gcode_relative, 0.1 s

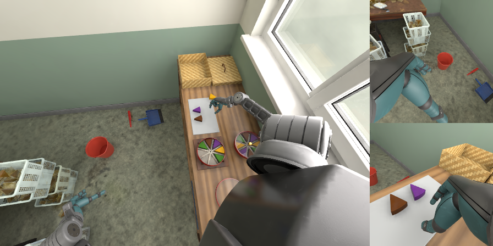R 273 -589 87, 14 36 -92, 91 -42 -2, 27, tips 15 18 125, 15 76 126, 6 43 74, -10 41 66. L 537 195 230, 9 -58 -81, -81 -52 29, 96, tips 15 12 123, 21 -106 124, 4 -106 125, -13 -107 122. Base. Camera 192 -52 909, 22 -37 -90, -86 -52 0

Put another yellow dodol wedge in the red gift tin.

T1 G91 G1 X7.8 Y-20.3 Z-0.6 A-0.7 B0.6 C-5.3 S27.0
